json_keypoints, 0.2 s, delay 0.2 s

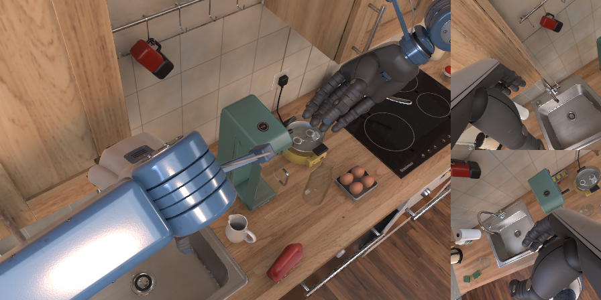R 603 -323 714, -9 88 -47, 60 -33 -73, 76, tips 21 18 176, 30 115 178, 6 116 178, -18 116 173, -39 119 155. L 600 58 733, 0 0 -100, -100 0 0, 136, tips 21 15 175, 30 -148 177, 6 -149 178, -18 -150 173, -40 -147 146. Camera 286 196 1330, 46 -39 -80, -59 -81 6
{"right": {"points": [613.7, -428.5, 769.7, 574.5, -307.2, 748.9, 631.8, -338.4, 678.9], "thumb": [21.3, 18.3, 176.2], "index": [29.6, 115.1, 178.1], "middle": [5.8, 115.5, 177.7], "ring": [-17.6, 116.0, 172.7], "little": [-39.0, 118.8, 155.2]}, "left": {"points": [600.6, 58.3, 853.1, 522.3, 58.4, 733.3, 678.6, 58.6, 733.0], "thumb": [21.3, 15.4, 175.3], "index": [29.9, -148.5, 177.0], "middle": [5.7, -149.0, 177.9], "ring": [-17.8, -149.9, 172.6], "little": [-39.9, -147.0, 145.9]}}

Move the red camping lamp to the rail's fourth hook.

{"right": {"points": [643.6, -416.2, 726.5, 627.1, -288.3, 733.6, 669.2, -314.1, 651.7], "thumb": [21.2, 18.1, 176.2], "index": [29.7, 114.9, 178.1], "middle": [5.8, 116.1, 177.9], "ring": [-17.6, 115.8, 172.6], "little": [-38.8, 119.4, 155.3]}, "left": {"points": [600.6, 58.3, 853.0, 522.3, 58.2, 733.1, 678.6, 58.4, 732.9]}}
